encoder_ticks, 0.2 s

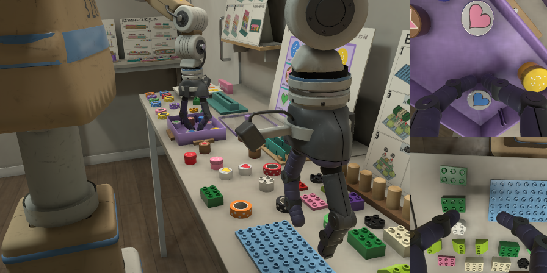R joints 108 51 -123 123 -68 -1 69, 312 -330 118, 0 0 -100, 0 100 0, 43, tips 0 -30 146, 0 29 146. L joints 90 51 -123 102 -57 -7 -85, 343 367 23, 0 0 -100, 72 -70 0, 4, tips 0 11 145, 0 -9 146. Torso joints 591. Base. Camera 111 -656 363, 23 91 -33, 96 -26 -5
3277,2631,645,3451,1278,2032,2829,43,0,-30,146,0,29,146,3076,2623,648,3211,1397,1970,1085,4,0,11,145,0,-9,146,591,0,0,2048

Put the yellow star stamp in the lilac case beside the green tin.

3277,2631,645,3451,1278,2032,2829,43,0,-30,146,0,29,146,3074,2622,651,3233,1394,1957,1105,7,0,13,146,0,-11,147,591,0,0,2048
